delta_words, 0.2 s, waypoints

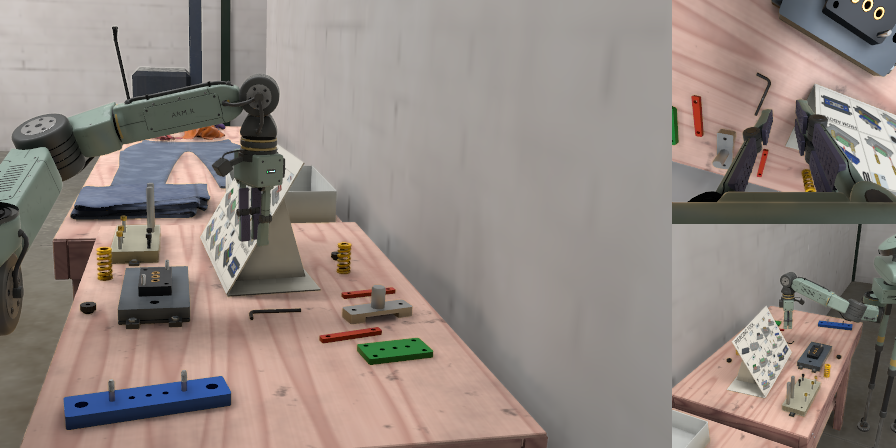R -129 357 1295, -1 100 2, -60 -2 80, 29. Base. Camera 497, 1 25 97, 100 -4 0

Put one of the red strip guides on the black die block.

R right 54 down 13 away 12 tipaway 1 cw 5 B500500500
